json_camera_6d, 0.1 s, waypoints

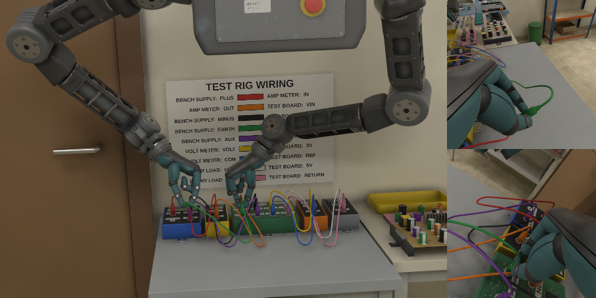R 46 145 1684, 3 99 17, -100 3 0, 0, tips 15 36 125, 16 52 126, 6 44 68, -10 42 60. L -90 128 1525, 6 96 -29, -100 6 -4, 0, tips 16 -36 124, 17 -57 125, 6 -45 63, -10 -43 55. Base. Camera 610, -4 -97 -23
{"right": {"position": [0.046, 0.145, 1.684], "rotation": [0.006, 0.168, -0.986, -1.000, 0.028, -0.002], "gripper": 0.000, "thumb": [0.015, 0.036, 0.125], "index": [0.016, 0.052, 0.126], "middle": [0.006, 0.044, 0.068], "ring": [-0.010, 0.042, 0.060]}, "left": {"position": [-0.090, 0.128, 1.525], "rotation": [0.018, -0.290, -0.957, -0.998, 0.056, -0.036], "gripper": 0.000, "thumb": [0.016, -0.036, 0.124], "index": [0.017, -0.057, 0.125], "middle": [0.006, -0.045, 0.063], "ring": [-0.010, -0.043, 0.055]}, "base": [0.000, 0.000, 0.000]}

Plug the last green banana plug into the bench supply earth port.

{"right": {"position": [0.050, 0.159, 1.684], "rotation": [0.007, 0.170, -0.985, -0.999, 0.032, -0.001], "gripper": 0.000, "thumb": [0.016, 0.046, 0.123], "index": [0.017, 0.044, 0.123], "middle": [0.006, 0.044, 0.066], "ring": [-0.010, 0.042, 0.061]}, "left": {"position": [-0.089, 0.128, 1.525], "rotation": [0.019, -0.286, -0.958, -0.998, 0.054, -0.036], "gripper": 0.000, "thumb": [0.016, -0.046, 0.121], "index": [0.018, -0.048, 0.121], "middle": [0.006, -0.045, 0.064], "ring": [-0.010, -0.042, 0.056]}, "base": [0.000, 0.000, 0.000]}
